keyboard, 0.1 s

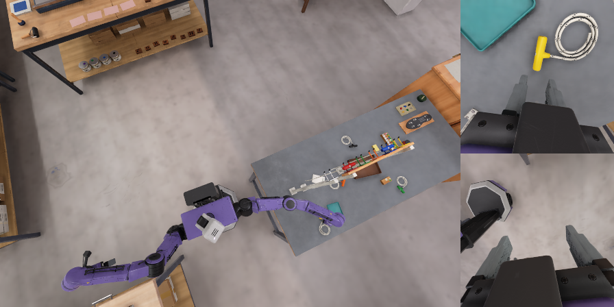R -704 1183 -312, 0 100 0, -94 0 -35, 94. L 704 1556 -82, 0 100 0, -50 0 -87, 33. Base. Camera 1635, -1 96 27, 100 1 0

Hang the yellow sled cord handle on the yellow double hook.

L> f8
